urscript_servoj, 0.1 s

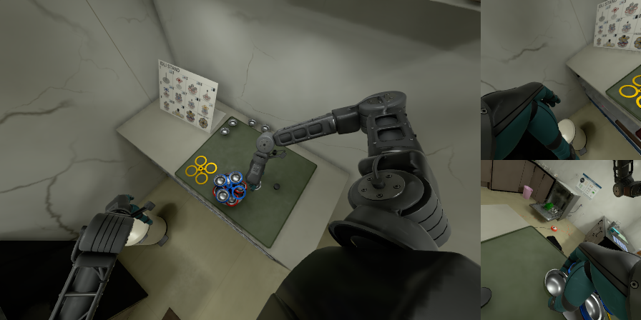R joints 33 77 -72 113 107 -52 -89, 306 -279 949, 0 2 -100, -25 97 2, 33, tips 15 14 124, 14 78 126, 6 45 63, -10 43 56. L joints 49 37 -61 115 28 -87 63, 527 102 1107, 0 0 -100, -100 0 0, 96, tips 15 12 123, 21 -106 124, 4 -106 125, -13 -107 122. Torso joints 528. Base. Camera 201 -48 1673, 29 -35 -89, -76 -65 0
servoj([0.5802, 1.3485, -1.2518, 1.9761, 1.8696, -0.9011, -1.5575]) # right
rq_move(167) # right
set_thumb([0.015, 0.014, 0.124]) # right
set_index([0.014, 0.078, 0.126]) # right
set_middle([0.006, 0.045, 0.063]) # right
set_ring([-0.010, 0.043, 0.056]) # right
servoj([0.8529, 0.6432, -1.0635, 2.0054, 0.4846, -1.5259, 1.0927]) # left
rq_move(0) # left
set_thumb([0.015, 0.012, 0.123]) # left
set_index([0.021, -0.106, 0.124]) # left
set_middle([0.004, -0.106, 0.125]) # left
set_ring([-0.013, -0.107, 0.122]) # left
set_torso([0.528])
set_base([0.000, 0.000, 0.0000])

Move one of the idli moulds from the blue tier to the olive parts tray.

servoj([0.5459, 1.3638, -1.2589, 1.9405, 1.8998, -0.8839, -1.6343]) # right
rq_move(207) # right
set_thumb([0.016, 0.023, 0.123]) # right
set_index([0.016, 0.068, 0.125]) # right
set_middle([0.007, 0.045, 0.063]) # right
set_ring([-0.010, 0.042, 0.057]) # right
